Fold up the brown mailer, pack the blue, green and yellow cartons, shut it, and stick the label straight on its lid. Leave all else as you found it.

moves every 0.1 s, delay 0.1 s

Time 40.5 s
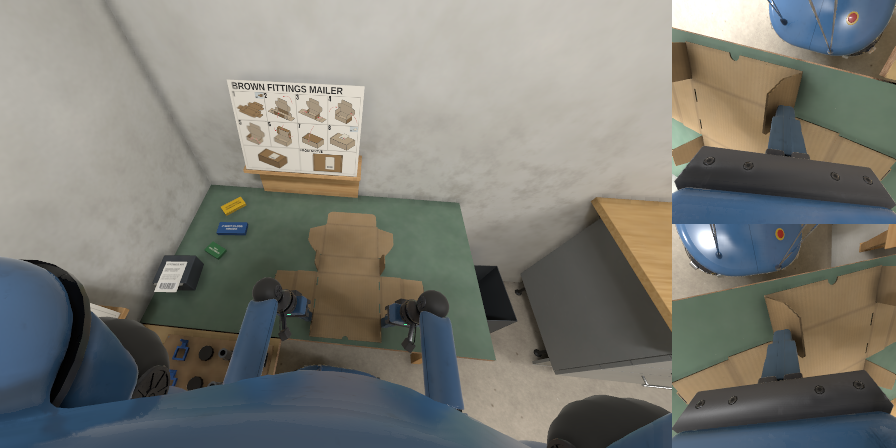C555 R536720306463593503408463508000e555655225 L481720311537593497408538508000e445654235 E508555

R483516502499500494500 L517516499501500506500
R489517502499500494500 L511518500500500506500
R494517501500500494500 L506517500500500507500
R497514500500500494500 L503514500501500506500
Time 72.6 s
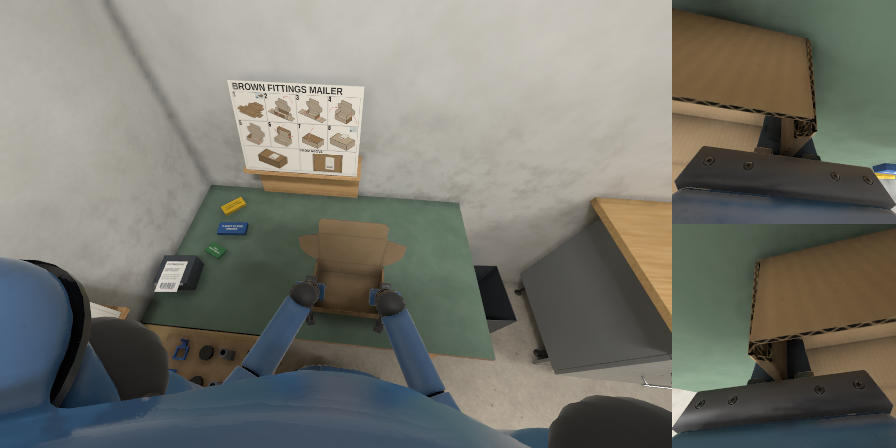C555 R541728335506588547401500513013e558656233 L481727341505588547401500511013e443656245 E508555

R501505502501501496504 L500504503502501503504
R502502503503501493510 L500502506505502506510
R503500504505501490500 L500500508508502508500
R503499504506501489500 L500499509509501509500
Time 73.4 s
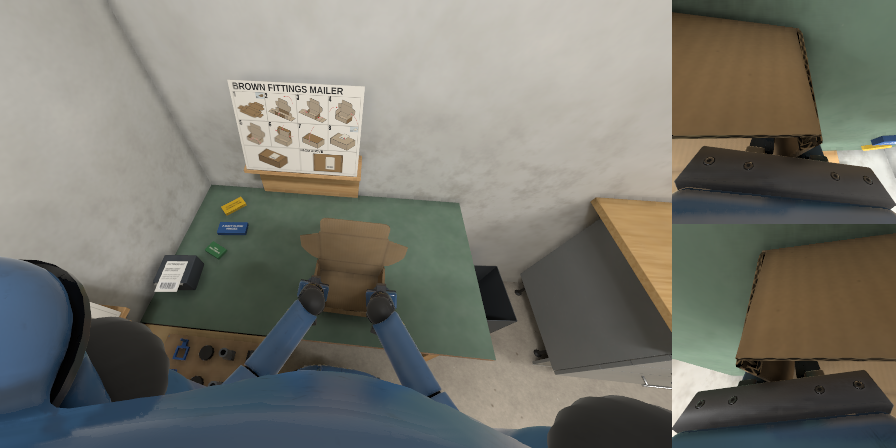C555 R542726336520582554402515512026e559656233 L481726344495582558402483514023e442656247 E508555

R502513501 L500513502
R503515501 L500515502
R503516501
R502517501501501496504 L500515502502499501507
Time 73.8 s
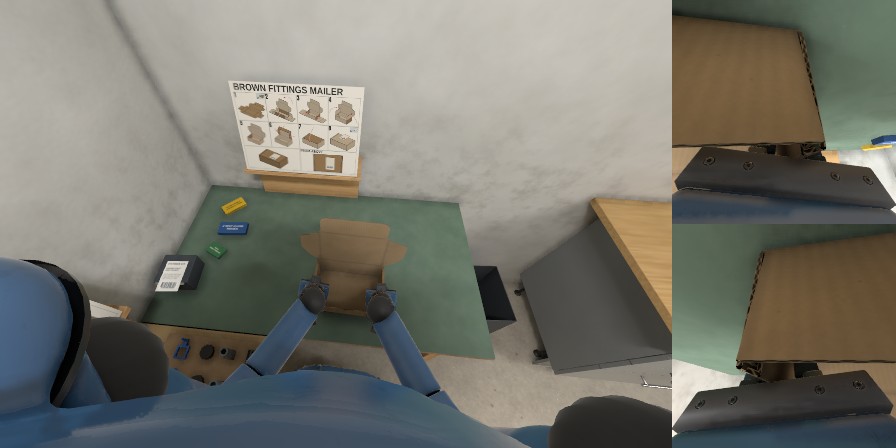C555 R542727338519582554402514512024e558656235 L481727346495582557402484514020e443656249 E508555

hold
hold
hold
R503515502502502497500
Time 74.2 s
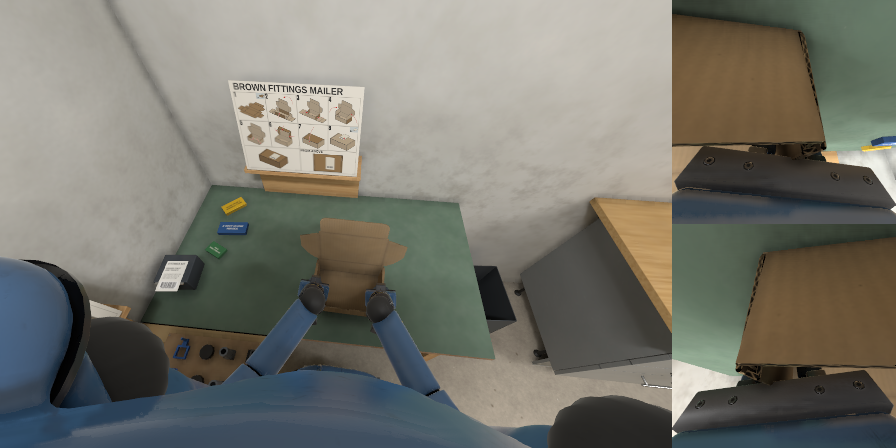C555 R542727337519583553402515511028e558656235 L481727345495583556402485515028e443656248 E508555

L499513503
hold
R503514503504502500500 L499513503504498499500
R502515503504502503500 L500514503503498496500
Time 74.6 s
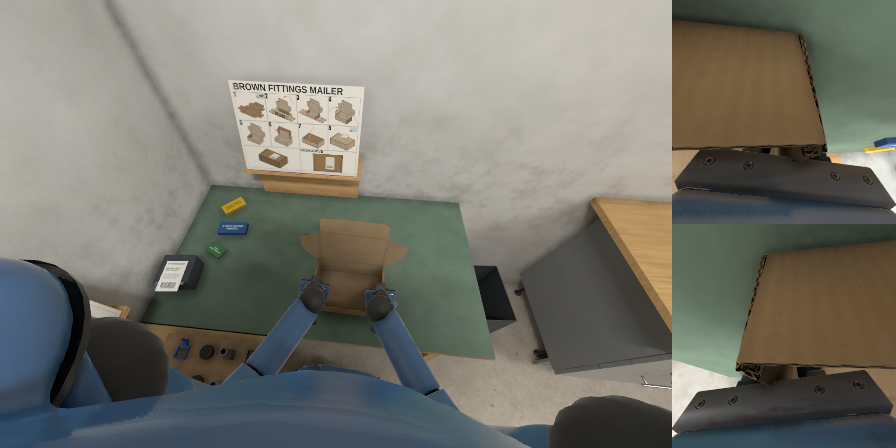C555 R541727337518583553402514511028e558656235 L481727345497583556402486516028e443656248 E508555

R503515503504503502500
L497513504504498500500
L497513504
hold
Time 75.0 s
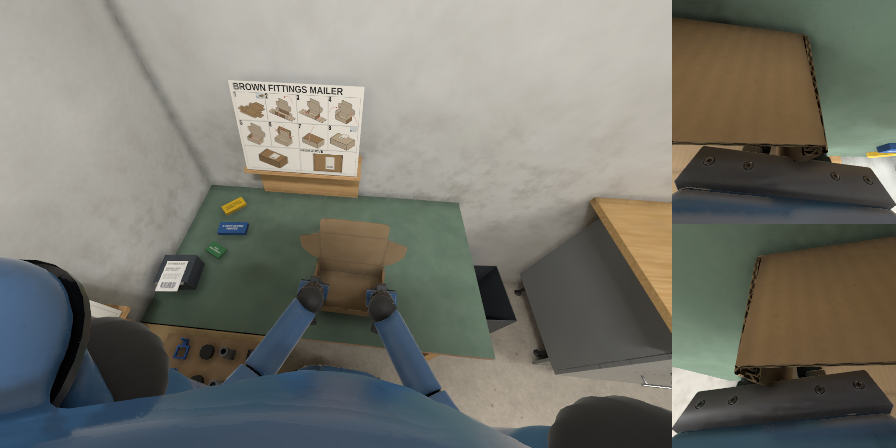C555 R541727337516583553401511512028e558656235 L482727345499583555402489516028e443656248 E508555

hold
hold
hold
hold
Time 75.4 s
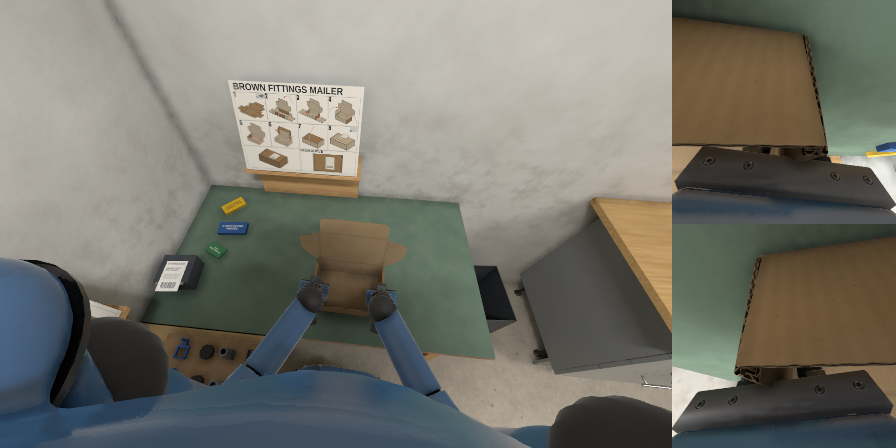C555 R541727337516583553401511512028e558656235 L482727345499583555402489515028e443656248 E508555

R504512503
R504503502503501495500
R505494502503501493472
R504494503
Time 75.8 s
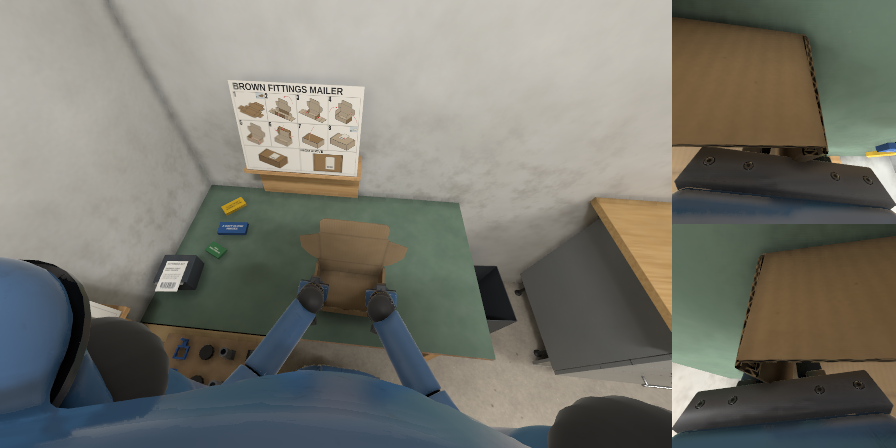C555 R542726336520583553402516512028e558656234 L481727344499584555402488515028e442656246 E508555

R502497503503501498500
hold
hold
hold
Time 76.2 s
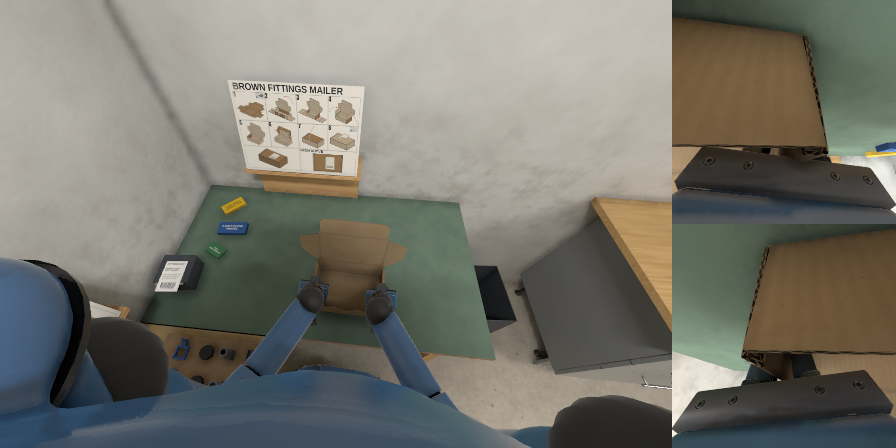C555 R542725337521581555402516513019e559656233 L481727344499583555402488515028e442656247 E508555

hold
R502502502
R503502501
R504502501
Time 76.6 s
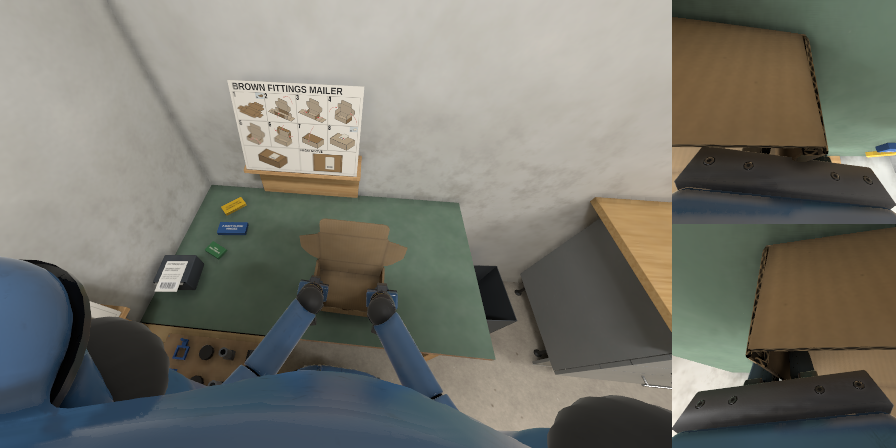C555 R542724337518581556402514513017e559656232 L481727344499583555402489515028e443656247 E508555

R504504501
R504508502
R504511502
R504515501
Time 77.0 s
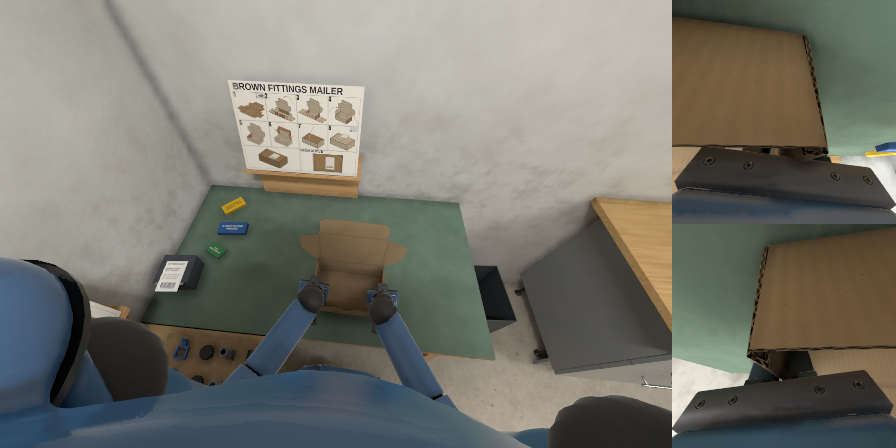C555 R542725337518581556402513512017e559656233 L481728345499583555402488515028e443656248 E508555

R504518501
R504520501
R504520501497502495510
R502520501
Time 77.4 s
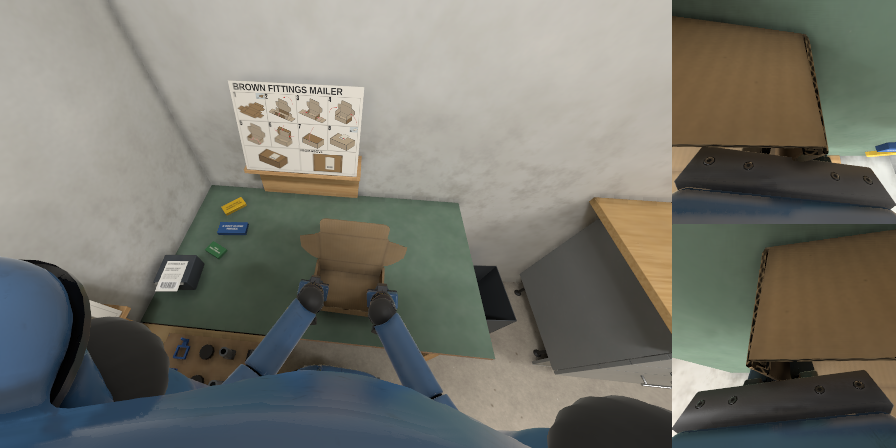C555 R542726338518581556402513512018e559656234 L481728345499583555402489515028e443656248 E508555

R501519502
R501517502
hold
R501513504502502497500
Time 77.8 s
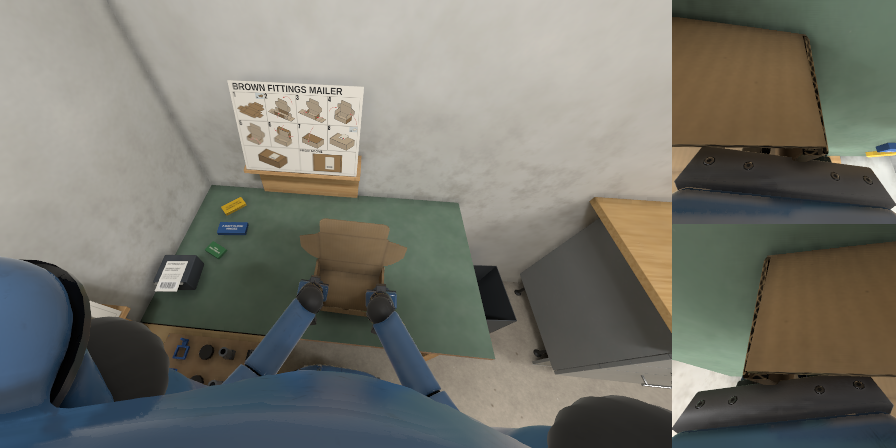C555 R542727337519583553402515511028e558656235 L481727345499583555402489515028e443656248 E508555

hold
hold
R500495503502503503506 L498496503502498499506
R499477502500503507519 L498478501499498497519
R498463501498502507500 L500462501497498496500
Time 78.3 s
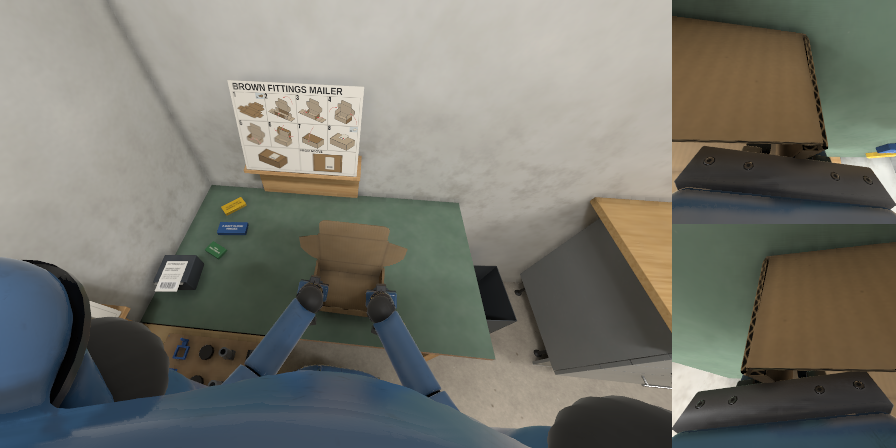C555 R542725335516584552401511512028e559656231 L481725343499585553402490515028e442656244 E508555

R498460496495501507532 L500459496494499496524
R498460493493501506500 L501460493493500495500
R498463494493501506500 L502463494492500496500
R499479498 L501479498494500498500
